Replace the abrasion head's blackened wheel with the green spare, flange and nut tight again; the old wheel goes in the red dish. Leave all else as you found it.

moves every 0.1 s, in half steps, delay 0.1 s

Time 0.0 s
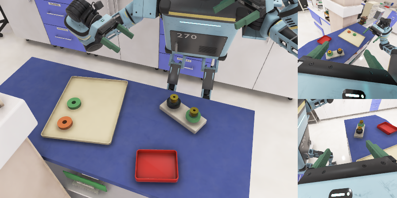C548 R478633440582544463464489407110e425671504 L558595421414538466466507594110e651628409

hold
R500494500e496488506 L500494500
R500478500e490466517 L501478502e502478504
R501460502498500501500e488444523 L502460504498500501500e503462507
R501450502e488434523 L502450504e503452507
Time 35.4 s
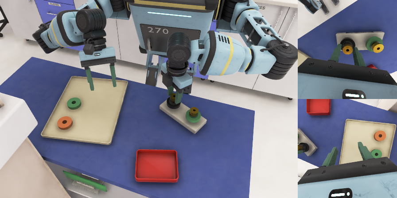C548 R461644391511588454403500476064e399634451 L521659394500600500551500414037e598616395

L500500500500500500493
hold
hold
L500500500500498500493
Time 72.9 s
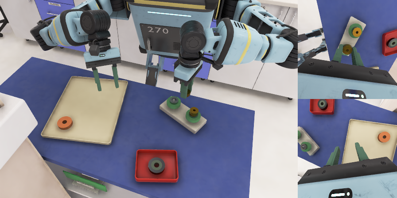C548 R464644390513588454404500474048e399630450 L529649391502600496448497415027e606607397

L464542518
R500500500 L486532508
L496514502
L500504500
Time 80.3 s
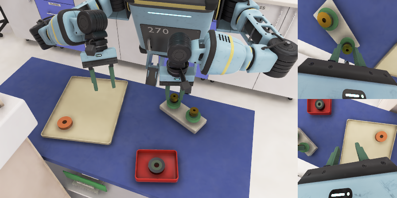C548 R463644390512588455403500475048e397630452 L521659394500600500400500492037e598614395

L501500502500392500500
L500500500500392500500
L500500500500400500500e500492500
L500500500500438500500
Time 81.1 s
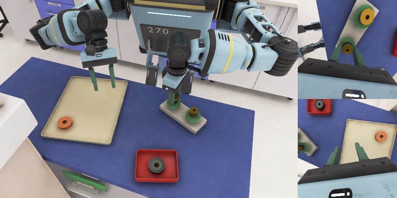C548 R463644390512588455403500475048e397630452 L521659394500600499451500413037e598613395

hold
L500500500500500500493
hold
L500500500500508500500
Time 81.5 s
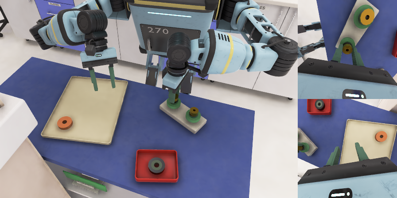C548 R463644390512588455403500475048e397630452 L521659394500600500451500413029e598613395

L500500500500546500500
L500500500500586500493
L500500500500604500504
L500500500500606500500
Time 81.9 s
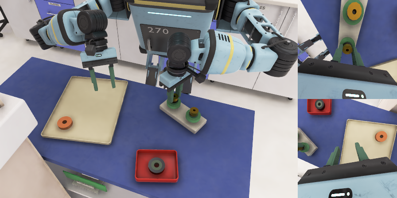C548 R463644390512588455403500475048e397630452 L521659394500600500414500449029e598614395

L500500500500606500500
L500500500500608500500
L500500500500608500500
L500500500500608500500
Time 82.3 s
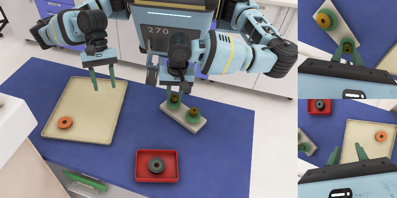C548 R463644390512588455403500475048e397630452 L521659394500600500404500526029e598615395

L500500500499608498500
L498500501499608498500e496496500
L498502501501606497500
L498502501500608500500
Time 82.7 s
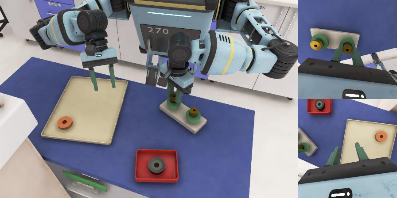C548 R463644390512588455403500475048e397630452 L521659394500600500452500588029e598615395

L498502501500608500500
L498502501500608500500
L498502501500608500500
L498502501500608500500
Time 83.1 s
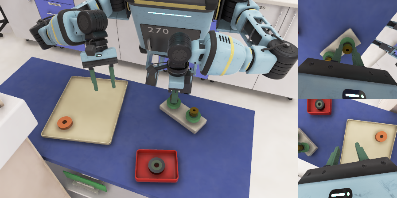C548 R463644390512588455403500475048e397630452 L521659394500600500521500598029e598616395

L498502501500608500500
L498502501499608498500
L498502501499608498500
L499502503502608499500
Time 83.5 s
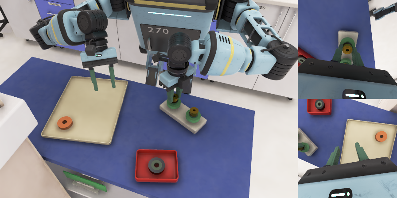C548 R463644390512588455403500475048e397630452 L521659394500600499590500544029e598617395

L499502503502608499500
L499502503501608497500e502496499
L499502503501608497500
L499502503501608497500
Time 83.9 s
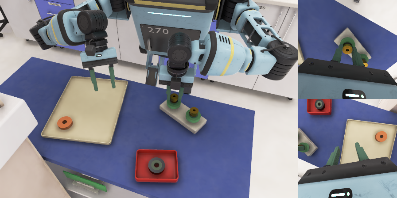C548 R463644390512588455403500475048e397630452 L521659394500600500597500475029e598617395

L499502503500608500500
L499502503500600500500
L501502502499564498500
hold
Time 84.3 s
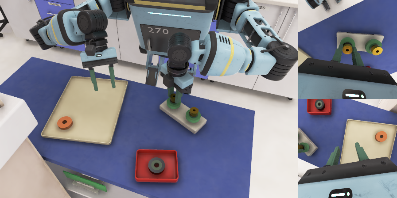C548 R463644390512588455403500475048e397630452 L521659394500600500555500416029e598617395

hold
L501500502500500500500
hold
L501500502502500499515
L501500502502496499508
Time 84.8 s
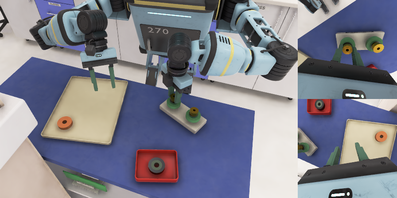C548 R463644390512588455403500475048e397630452 L521659394500600500551500414038e598617395

L500500500500486500500
L499500498498454501500
L500502500500420500500
L500500500500400500500
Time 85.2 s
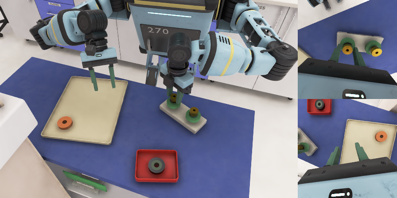C548 R463644390512588455403500475048e397630452 L521659394500600500570500428037e598617395

L500500500500394500500e500492500
L500500500500392500500
L500500500500390500500
L500500500498394501500
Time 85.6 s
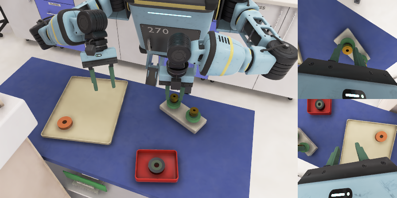C548 R463644390512588455403500475048e397630452 L521659394500600500600500500037e598617395

L500500500498394501500
L500500500501392502500
L500500500501392502500e504494500
L500500500500392500500
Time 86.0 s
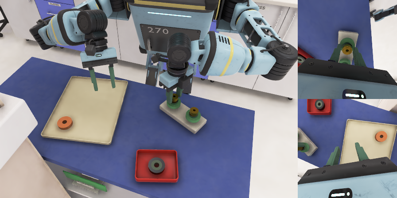C548 R463644390512588455403500475048e397630452 L521659394500600500562500578037e598616395

L500500500500392500500
L500500500498392501500
L500500500498392501500
L500500500500392500500e500494500
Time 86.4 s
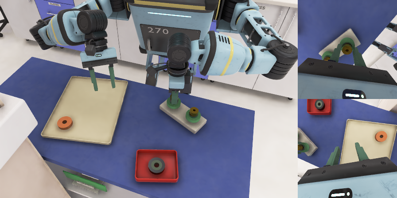C548 R463644390512588455403500475048e397630452 L521659394500600500487500599037e598616395

L500500500500392500500
L500500500500394500500
L500500500501392502500
L500500500499392503500
